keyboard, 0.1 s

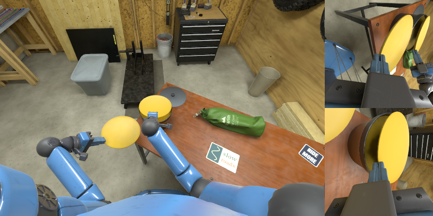R -47 690 429, 2 74 67, 2 -67 74, 2. L -310 679 285, 53 73 42, 57 -68 45, 2. Base. Head 0 54. Camera 875, 0 81 59, 100 0 0

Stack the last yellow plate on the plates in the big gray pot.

R> f7 w1 x2 L> x2
